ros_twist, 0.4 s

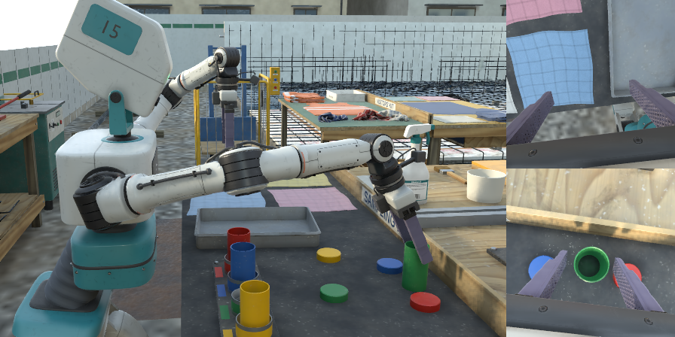R 729 -251 90, 43 1 -90, 0 -100 -1, 78. L 348 293 228, 0 0 -100, 0 -100 0, 128. Base. Camera 232 -1326 558, 12 96 -24, 99 -12 0

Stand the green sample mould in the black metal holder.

right_twist: {linear: {x: 0.004, y: 0.000, z: -0.028}, angular: {x: -0.02, y: 0.02, z: 0.00}}
right_gripper: {position: 0.075}
left_twist: {linear: {x: 0.000, y: 0.000, z: 0.000}, angular: {x: 0.00, y: 0.00, z: 0.00}}
left_gripper: {position: 0.128}
cmd_vel: {linear: {x: 0.000, y: 0.000}, angular: {z: 0.000}}
